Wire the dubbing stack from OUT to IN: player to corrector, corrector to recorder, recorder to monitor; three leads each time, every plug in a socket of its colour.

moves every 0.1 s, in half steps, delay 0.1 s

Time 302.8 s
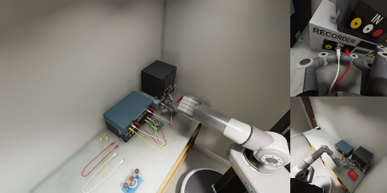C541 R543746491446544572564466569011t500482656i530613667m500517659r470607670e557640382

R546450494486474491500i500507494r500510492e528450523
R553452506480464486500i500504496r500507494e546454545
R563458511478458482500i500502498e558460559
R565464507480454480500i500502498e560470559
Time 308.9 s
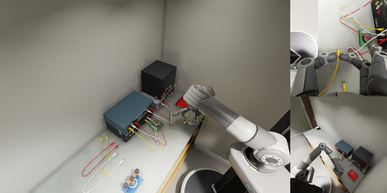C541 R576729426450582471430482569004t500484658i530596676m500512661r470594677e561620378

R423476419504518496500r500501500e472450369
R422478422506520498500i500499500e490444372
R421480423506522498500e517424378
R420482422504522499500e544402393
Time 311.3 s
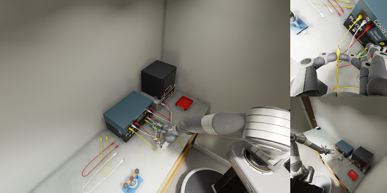C541 R520713384446581524502472596004t500484658i530593677m500511661r470593677e578582306

R504504625510550515500t500515490m500475482r500501499e439560504
R487514621511550512500t500517488m500472478e435572505
R469526616509550508500t500519486m500469475e431580510
R457536611508550503500t500521485m500466472e439572530
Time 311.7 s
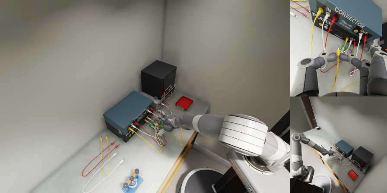C541 R521714415453572551544468584004t500484658i530594676m500511661r470594676e562598310

R449538596507542502500t500522484e449560545
R450534579504530502500e458556543
R457526554504518502500m500466471e468544534
R465518533503508500500e480530526
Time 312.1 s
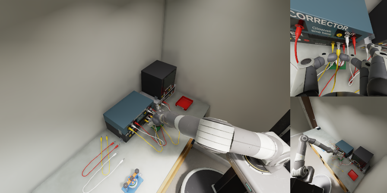C541 R512721434467569564564467569004t500484658i530594676m500511661r470594676e555607318

R478510517
Rt500520486i500499500m500468474r500499501
Rt500517489i500495502m500472479r500495502
Rt500514491i500493503m500477484r500492503
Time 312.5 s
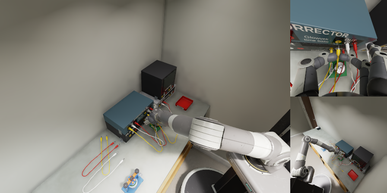C541 R508724439469568566567466566004t500484658i530594677m500511661r470594676e552611322

Rt500510494i500495502m500482488r500495502
R497498500i500500499r500501500
R497496500i500503498r500504499
R496496501500498500500i500505498r500504498
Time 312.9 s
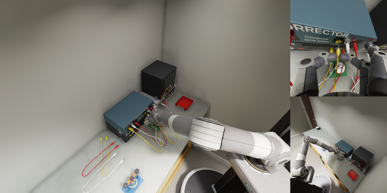C541 R507723439469568566567466566004t500484658i530589678m500511661r470590678e552611322

R494498502
R494500505
R494500505
R494500505i500501500r500502500
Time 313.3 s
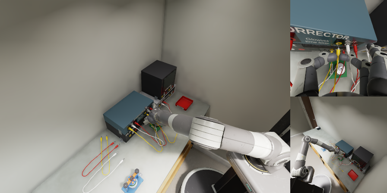C541 R506723439469568566566466567004t500484658i530593677m500511661r470593677e552611323

R493500504
hold
hold
R501500501503500503500t500511493
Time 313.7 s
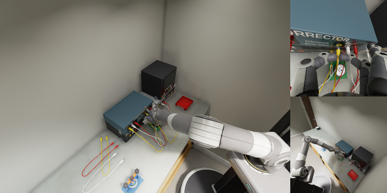C541 R505723440469568566566466567004t500484658i530594676m500511661r470595677e552611324

R501498504505502506500
R501498504507502507500
R502496506508502506500m500481487
R500496506507502505500r500499500
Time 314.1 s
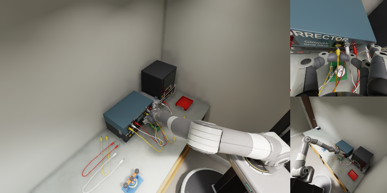C541 R505723440467565568568466565004t500484658i530594677m500511661r470595677e550615320

R497498505t500513492m500479485e499504501
R494500508t500515490m500476482e501494513
R490498509t500517489m500473480r500501499e499498511
R488498511t500519487m500470476e498502510
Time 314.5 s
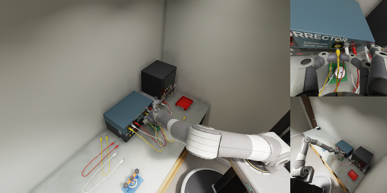C541 R505723441466563570569466564004t500484658i530594677m500511661r470594677e550617318

R490500509t500521485m500467473e498502510
R488498511t500522485m500466472e498502510
R487498512e498502510
Re498502507
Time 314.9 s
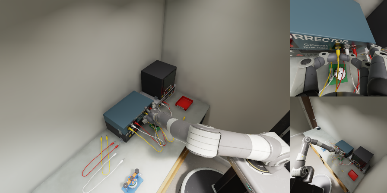C541 R504723442467563570569465564004t500484658i530594677m500512661r470594676e549617319

R490500509
hold
hold
R497500503t500512493m500481488
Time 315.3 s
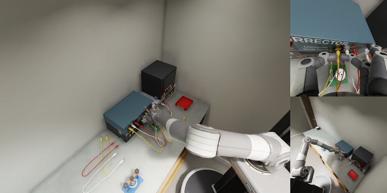C541 R503722442467562571569466563004t500484658i530595676m500511661r470594676e549618319

R501498499500500500500t500500501m500499500
Rt500498500m500501500
R501500499t500497500m500503500
R507504493505494506500t500495500m500505500
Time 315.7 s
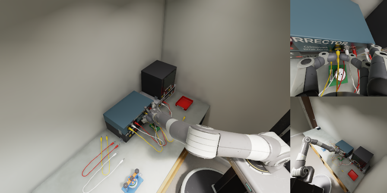C541 R503722442467562571570466563005t500483659i530594676m500512661r470594676e549618319

R515506490512488511500t500494500i500509496m500508500r500509496e486564445
R515504490515486514500t500497499i500517491m500506499r500516491
R512504492515486516500i500517490m500503499r500517490e488570462
R509506498515486516500i500516490r500516490e490558480
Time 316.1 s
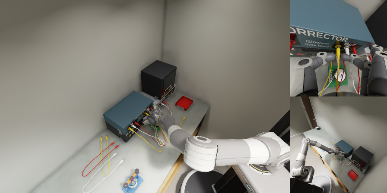C541 R505723440458555572567466565017t500478659i530603673m500518661r470602672e547628310

R504506499513488512500i500514489r500512492e492548491
R503504500508492506500i500511491r500510493
Rr500507494
R503500500
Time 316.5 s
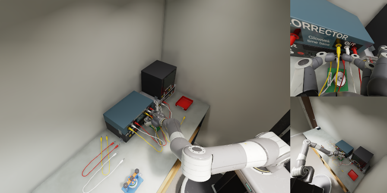C541 R506724440447544572565466568017t500478658i530622659m500519660r470622660e545637308

Ri500502499
Rr500503497
Rr500503497
R500498500t500505500m500495500r500505496
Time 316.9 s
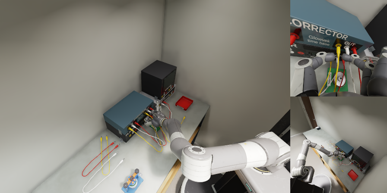C541 R507724440447544572565466568017t500478658i530625657m500519660r470620661e546637308

R499496496
R499494496t500505500m500495500
Rt500504500m500495500
Rt500503500m500495500
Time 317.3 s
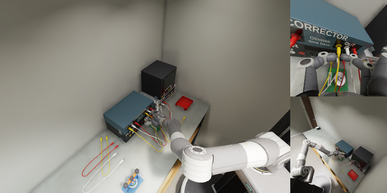C541 R506723439447544572565466568008t500483658i530625657m500514660r470623659e546637307

R501502501t500504500m500495500
Rt500504500m500495500
R501500501t500504500
Rt500504500m500500499
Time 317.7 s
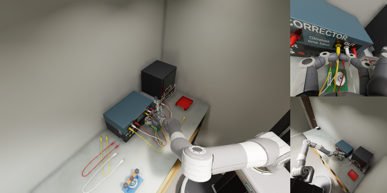C541 R507723439447544572565466568000t500487658i530625657m500509661r470623659e546636307

Rt500507495i500498502m500487491r500500499
Rt500515489i500494505m500474481r500497503
Rt500520484i500493506m500465471r500493505
Ri500492506r500492506
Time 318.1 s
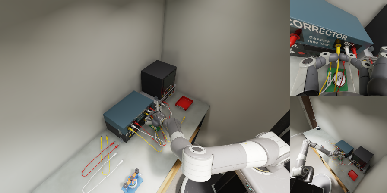C541 R507723440447544572565466568000t500487658i530620661m500510661r470618663e546636308

Rt500522483i500492506m500464470r500492506
R500500503i500492506r500492505
R496500504i500492505r500492505
R490500506i500492505r500492505
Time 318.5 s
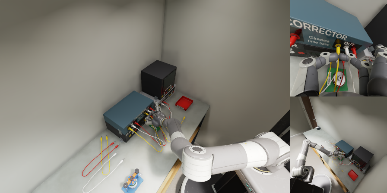C541 R507723440447544572565466568000t500487659i530612667m500509661r470609669e546636308

R485500508i500492505r500492505
R481500509i500492505
R478500511e497512503
R475500514e497510505
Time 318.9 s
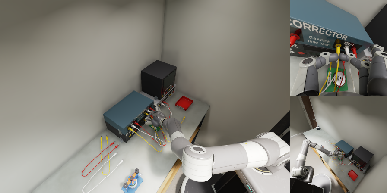C541 R507723440448545573565466568000t500488658i530602674m500510661r470601674e546636308

R471500515
R468500518
R474504515
R472506517
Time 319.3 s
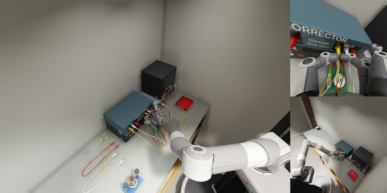C541 R505722441448545573565465568000t500488657i530600675m500511661r470600675e546637308

hold
hold
R485506510t500516490m500470480
R497506505t500506497m500488495
R498504504t500499500m500500501
